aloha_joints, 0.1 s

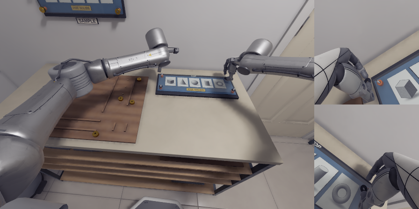R joints 81 59 -95 83 66 -39 53, 810 -316 46, 0 0 -100, 100 9 0, 17, tips 16 28 123, 18 74 124, 7 47 80, -11 44 71. L joints 72 31 -65 81 42 -78 70, 798 65 76, 0 0 -100, -100 -9 0, 3, tips 18 -38 122, 18 -66 124, 7 -48 70, -11 -45 62. Torso joints 603. Base. Camera 135 7 519, 66 7 -75, 11 -99 0
[1.255, 0.533, -1.127, 1.420, 0.734, -1.364, 1.225, 0.03, 0.018, -0.038, 0.122, 0.018, -0.066, 0.124, 0.007, -0.048, 0.070, -0.011, -0.045, 0.062, 1.408, 1.028, -1.653, 1.453, 1.151, -0.688, 0.930, 0.16, 0.016, 0.028, 0.123, 0.018, 0.074, 0.124, 0.007, 0.047, 0.080, -0.011, 0.044, 0.071, 0.603, 0.000, 0.000, 0.000]

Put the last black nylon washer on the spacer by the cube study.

[1.255, 0.533, -1.127, 1.421, 0.734, -1.365, 1.226, 0.00, 0.018, -0.043, 0.121, 0.019, -0.060, 0.122, 0.007, -0.048, 0.070, -0.011, -0.045, 0.062, 1.390, 1.022, -1.652, 1.450, 1.128, -0.678, 0.945, 0.16, 0.017, 0.028, 0.123, 0.018, 0.074, 0.124, 0.007, 0.047, 0.080, -0.011, 0.044, 0.071, 0.603, 0.000, 0.000, 0.000]
